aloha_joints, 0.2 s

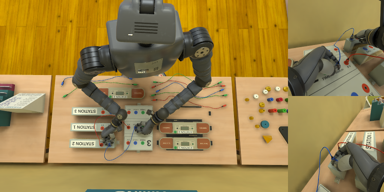R joints -6 31 -38 107 -45 -84 157, 450 -301 107, 80 -6 -60, -2 -100 7, 0, tips 19 38 123, 17 58 125, 7 45 62, -10 43 56, -22 42 50. L joints 18 21 -67 90 25 -19 55, 380 -117 63, -18 -70 -69, -93 35 -11, 0, tips 17 -38 123, 16 -58 125, 7 -45 63, -10 -43 56, -22 -42 51. Torso joints 807. Base. Camera 361 -64 1261, -15 3 -99, 18 98 0
[0.314, 0.362, -1.173, 1.579, 0.436, -0.327, 0.956, 0.00, 0.017, -0.038, 0.123, 0.016, -0.058, 0.125, 0.007, -0.045, 0.063, -0.010, -0.043, 0.056, -0.022, -0.042, 0.051, -0.103, 0.542, -0.661, 1.876, -0.777, -1.475, 2.747, 0.00, 0.019, 0.038, 0.123, 0.017, 0.058, 0.125, 0.007, 0.045, 0.062, -0.010, 0.043, 0.056, -0.022, 0.042, 0.050, 0.807, 0.000, 0.000, 0.000]

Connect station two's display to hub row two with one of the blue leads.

[0.313, 0.353, -1.182, 1.545, 0.436, -0.309, 0.948, 0.00, 0.018, -0.063, 0.111, 0.022, -0.030, 0.112, 0.007, -0.044, 0.063, -0.010, -0.043, 0.056, -0.021, -0.041, 0.051, -0.103, 0.543, -0.649, 1.862, -0.737, -1.451, 2.751, 0.00, 0.018, 0.062, 0.112, 0.021, 0.032, 0.112, 0.007, 0.045, 0.063, -0.010, 0.043, 0.055, -0.021, 0.041, 0.051, 0.806, 0.000, 0.000, 0.000]
